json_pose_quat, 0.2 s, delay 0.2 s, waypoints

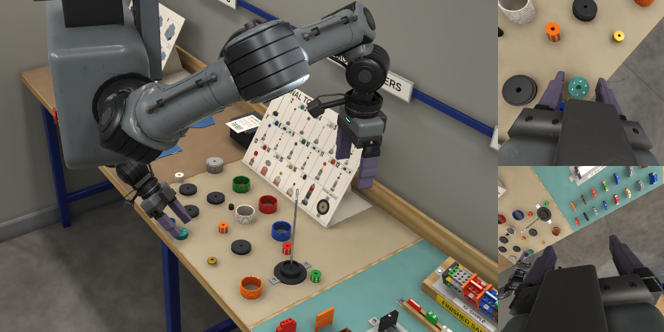R 446 -295 488, 0 0 -100, 0 -100 0, 94. L 181 159 39, 55 -40 -73, -59 -81 0, 56. Base. Camera -47 -1212 1160, 24 80 -55, 96 -28 3
{"right": {"position": [0.446, -0.295, 0.488], "rotation": [0.000, 1.000, 0.000, 0.000], "gripper": 0.094}, "left": {"position": [0.181, 0.159, 0.039], "rotation": [0.113, 0.885, -0.290, 0.347], "gripper": 0.056}, "base": [0.000, 0.000, 0.000]}

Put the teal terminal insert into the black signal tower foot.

{"left": {"position": [0.183, 0.159, 0.029], "gripper": 0.034}, "base": [0.000, 0.000, -0.001]}
